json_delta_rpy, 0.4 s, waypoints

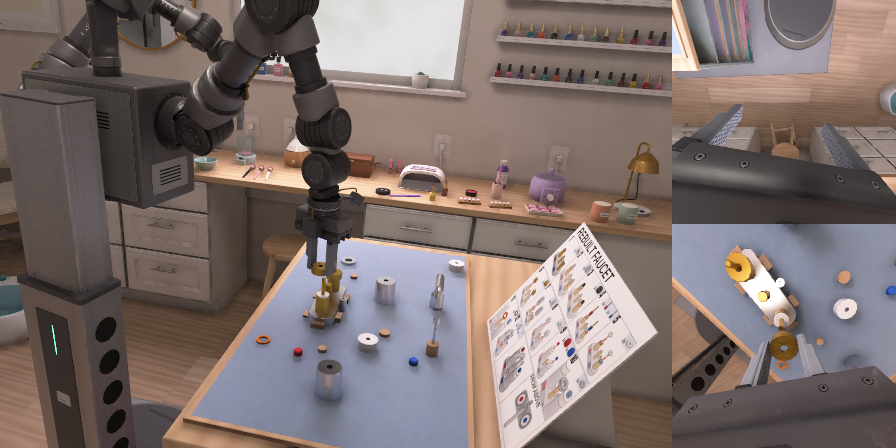R 20 -592 143, 1 0 -100, -20 -98 -1, 36. L 456 -21 299, 0 0 -100, 0 100 0, 110. Base. Camera -862 -1024 619, 85 39 -36, 44 -90 6

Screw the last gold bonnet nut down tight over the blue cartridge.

{"right": {"position": {"x": 11.5, "y": -2.2, "z": -17.4}, "grip": 0.25}, "left": {"position": {"x": 0.2, "y": 0.3, "z": -0.1}}, "base": {"forward": 0.2, "left": 0.0, "turn_left": 0.0}}
